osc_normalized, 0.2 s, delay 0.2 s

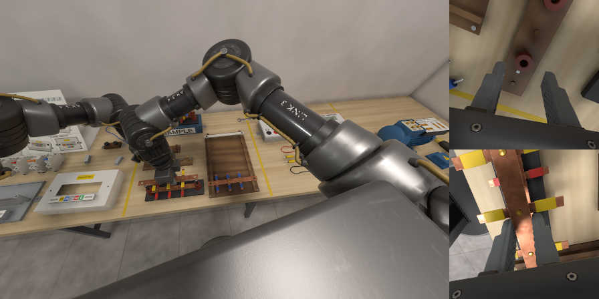R 427 82 112, 0 0 -100, 98 -19 0, 19. L 592 176 62, 0 0 -100, -100 0 0, 41. Base. Camera 121 -23 643, 57 -19 -80, -32 -95 0

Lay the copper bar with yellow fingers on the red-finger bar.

[0.002, 0.001, -0.080, 0.000, 0.000, 0.000, 1.00, 0.000, 0.000, 0.000, 0.000, 0.000, 0.000, 0.25, 0.000, 0.000, 0.000]
